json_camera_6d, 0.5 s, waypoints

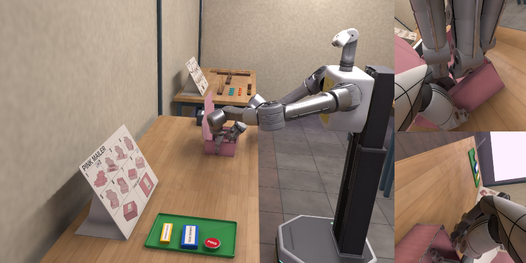R 168 33 1828, -64 64 41, -22 36 -91, 0, tips 18 45 133, 26 56 135, 7 54 134, -11 55 132. L 105 100 1864, -12 93 35, -22 31 -92, 7, tips 17 -40 133, 25 -62 134, 6 -63 134, -11 -62 131. Base. Camera 784, 3 -93 -36
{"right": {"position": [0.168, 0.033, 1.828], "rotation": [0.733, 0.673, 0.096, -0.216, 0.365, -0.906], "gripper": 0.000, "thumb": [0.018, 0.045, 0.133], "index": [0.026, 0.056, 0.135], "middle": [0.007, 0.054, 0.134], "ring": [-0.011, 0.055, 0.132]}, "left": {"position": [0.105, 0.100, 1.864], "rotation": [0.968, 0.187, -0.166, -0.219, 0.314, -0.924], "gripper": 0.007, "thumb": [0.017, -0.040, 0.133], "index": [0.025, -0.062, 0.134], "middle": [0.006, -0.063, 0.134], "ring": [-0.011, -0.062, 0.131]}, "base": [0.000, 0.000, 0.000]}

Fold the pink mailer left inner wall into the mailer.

{"right": {"position": [0.168, 0.049, 1.836], "rotation": [0.735, 0.671, 0.098, -0.215, 0.368, -0.905], "gripper": 0.000, "thumb": [0.018, 0.046, 0.133], "index": [0.025, 0.054, 0.135], "middle": [0.007, 0.055, 0.134], "ring": [-0.011, 0.056, 0.132]}, "left": {"position": [0.105, 0.102, 1.864], "rotation": [0.969, 0.185, -0.166, -0.219, 0.314, -0.924], "gripper": 0.000, "thumb": [0.015, -0.046, 0.132], "index": [0.025, -0.059, 0.133], "middle": [0.006, -0.061, 0.134], "ring": [-0.011, -0.061, 0.131]}, "base": [0.000, 0.000, 0.000]}
